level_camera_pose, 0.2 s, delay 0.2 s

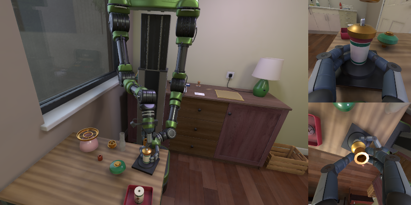R -9 505 629, -3 100 7, -26 -8 96, 23, tips 0 -19 145, 12 21 146, -12 21 147. L -4 619 635, -32 15 -94, -95 1 32, 33, tips 0 24 144, 12 -26 146, -12 -26 146. Base. Camera 1420, 2 41 91, 100 -6 0
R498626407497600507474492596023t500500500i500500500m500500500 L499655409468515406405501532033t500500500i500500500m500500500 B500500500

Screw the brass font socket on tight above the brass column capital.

R499630407497600507472492596008t500514495i500488496m500488497 L499657409468517407405500532018t500480493i500518495m500517495
